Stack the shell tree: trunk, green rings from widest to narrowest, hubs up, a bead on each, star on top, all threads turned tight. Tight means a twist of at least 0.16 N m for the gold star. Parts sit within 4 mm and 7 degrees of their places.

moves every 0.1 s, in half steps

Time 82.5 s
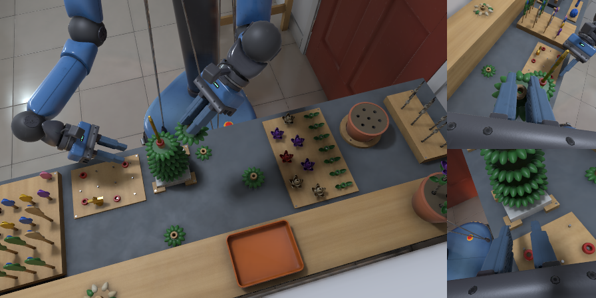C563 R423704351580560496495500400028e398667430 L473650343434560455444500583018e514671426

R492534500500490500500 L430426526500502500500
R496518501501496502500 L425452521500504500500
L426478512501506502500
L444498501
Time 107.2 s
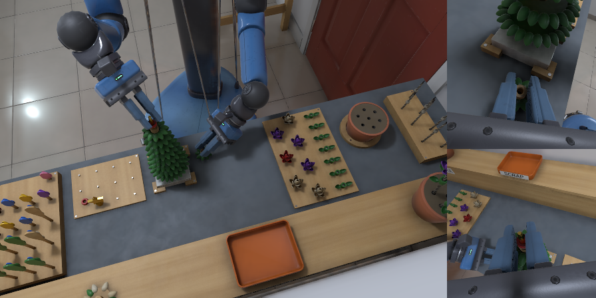C563 R456654346556560443429500429016e413671438 L475717359432560457447500585018e515674464

R498518501500500500512
hold
hold
hold
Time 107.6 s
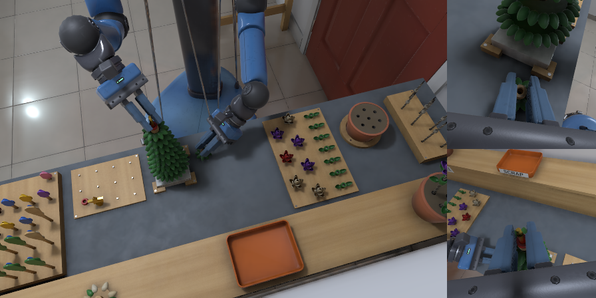C563 R456656346557560443429500429024e413671440 L475717359432560457447500585018e515674464

hold
hold
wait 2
R491496511 L500488500
R478494524 L500474500
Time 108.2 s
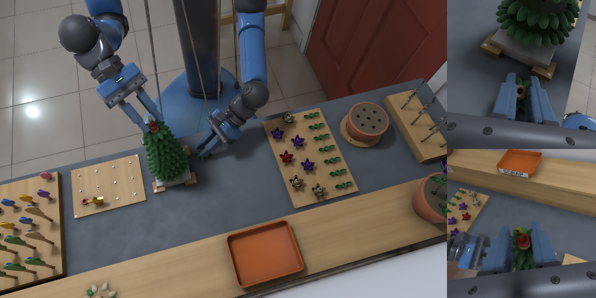C563 R455655347556560443429500429028e412671441 L476717359432560457447500585018e515674464

R465492536 L499452498
R458494546500498500500 L497434497
R454512556500492500500 L494416494
R457532559500488500500 L493404490500498500500
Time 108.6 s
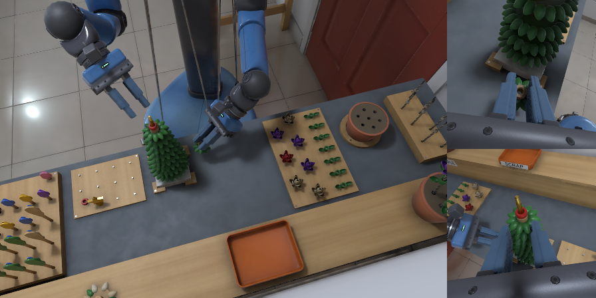C563 R446655357558560445431500428028e409673449 L475703359433560457447500585018e515674463

R466542552500488500500 L492400488
R474542544500488500500 L490400486
R480532531500490500500 L490402486500498500500
R487520521502492499500 L488402487
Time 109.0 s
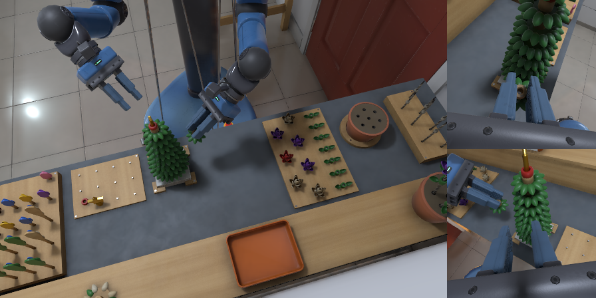C563 R440664367563560450437500422028e408675461 L473680356433560456445500584018e515675456

L486402488
R499502502 L482402489501500502500
L479402487
R500500500 L476404489
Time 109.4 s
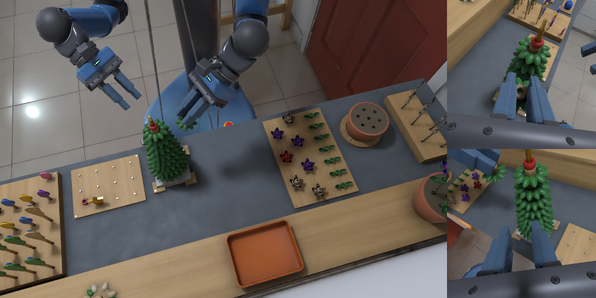C563 R439665368564560451439500421028e408675462 L469658353433560456444500583018e514674440

L465406488
L454416485500502500500
L446440481500504500500
L443464478
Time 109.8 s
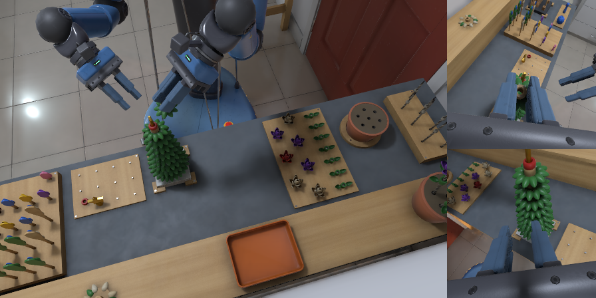C563 R439665368564560451439501421028e408675462 L459641350433560457446500584018e509670422

L454488479500502500500
L470504484
L488506493
hold
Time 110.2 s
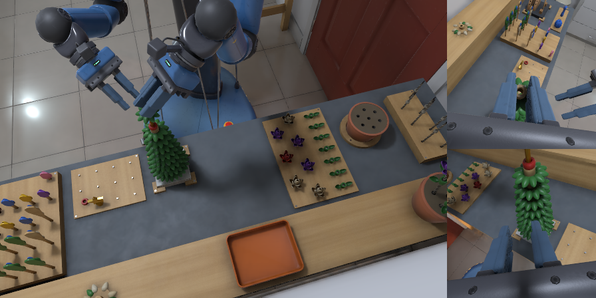C563 R439665368564560451439501421028e408675462 L452640346433560457446500584018e505668418

hold
L500504500
L500510500
L500514500
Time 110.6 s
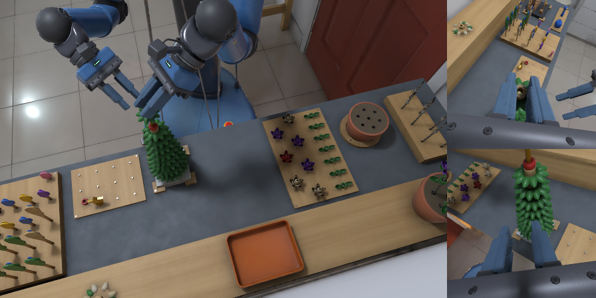C563 R439665368564560451439501421028e408675462 L452641346433560457446500584018e506668419

L500516500
L500518500
L501522502
L501530502
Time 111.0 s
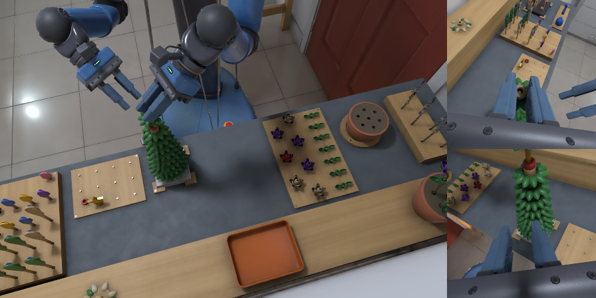C563 R439665368564560451439501421028e408675462 L452645346433560457446500584018e507670422

L500534500
L500526500
L500514500500500500510
hold
